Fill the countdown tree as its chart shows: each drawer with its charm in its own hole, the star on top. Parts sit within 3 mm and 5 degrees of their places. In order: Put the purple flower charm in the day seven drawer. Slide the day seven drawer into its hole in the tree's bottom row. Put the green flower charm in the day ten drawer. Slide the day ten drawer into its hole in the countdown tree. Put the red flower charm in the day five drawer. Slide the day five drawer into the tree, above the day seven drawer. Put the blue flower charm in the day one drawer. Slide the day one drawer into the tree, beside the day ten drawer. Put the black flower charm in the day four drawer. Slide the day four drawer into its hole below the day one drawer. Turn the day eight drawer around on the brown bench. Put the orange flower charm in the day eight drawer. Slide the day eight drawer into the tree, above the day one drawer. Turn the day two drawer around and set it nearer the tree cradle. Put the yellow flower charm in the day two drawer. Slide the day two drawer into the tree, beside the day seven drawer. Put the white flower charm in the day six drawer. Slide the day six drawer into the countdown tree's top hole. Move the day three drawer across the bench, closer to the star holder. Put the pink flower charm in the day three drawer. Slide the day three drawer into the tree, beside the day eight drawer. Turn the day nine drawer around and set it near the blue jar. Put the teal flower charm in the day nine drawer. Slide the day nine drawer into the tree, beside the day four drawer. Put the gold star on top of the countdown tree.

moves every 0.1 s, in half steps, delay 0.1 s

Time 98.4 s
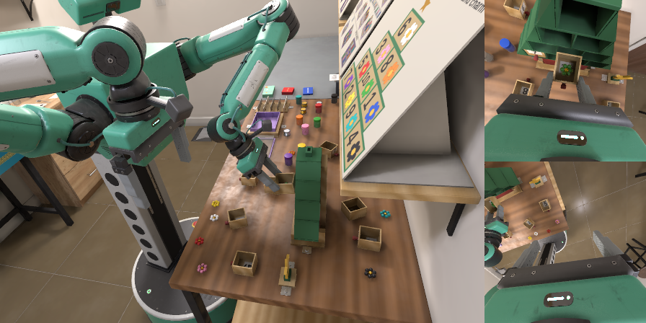C536 R456578345499600501458501409110e364520331 L505639407557581486476500403047e518552485

hold
hold
hold
L501498502
L504500499499498498500
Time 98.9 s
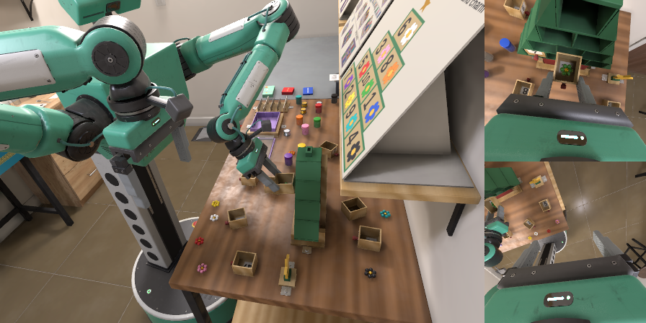C536 R456578345499600501458501409110e364520331 L504639407557581486476500403047e518552485

L506502498
L506502498
L507502500
L508502502
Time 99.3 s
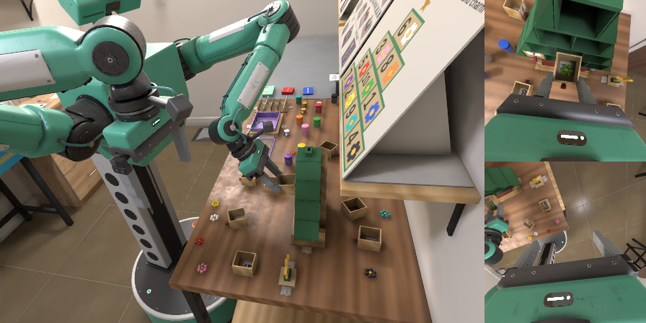C536 R456578345499600501458501409110e364520331 L506640407558581486477500403047e518553484

L508500502501500502500
L507496500501500504500
L507496500501500509500
L507496500501500509500
